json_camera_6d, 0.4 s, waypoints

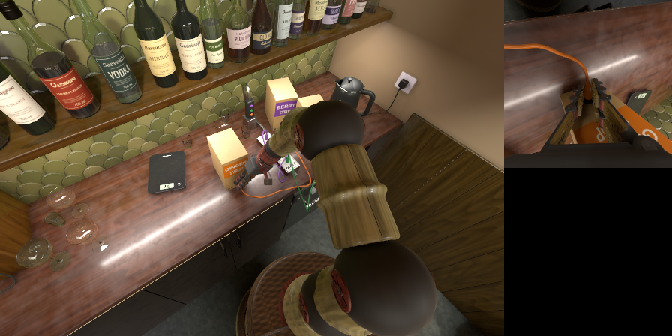R -45 68 997, -48 51 71, -80 8 -60, 15. Base. Camera 921, 0 -57 -82
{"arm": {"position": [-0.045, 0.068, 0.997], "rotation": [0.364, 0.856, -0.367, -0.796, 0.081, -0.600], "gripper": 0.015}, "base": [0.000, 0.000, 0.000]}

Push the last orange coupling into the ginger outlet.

{"arm": {"position": [-0.051, 0.067, 0.998], "rotation": [0.417, 0.839, -0.349, -0.880, 0.277, -0.386], "gripper": 0.000}, "base": [0.000, 0.000, -0.001]}
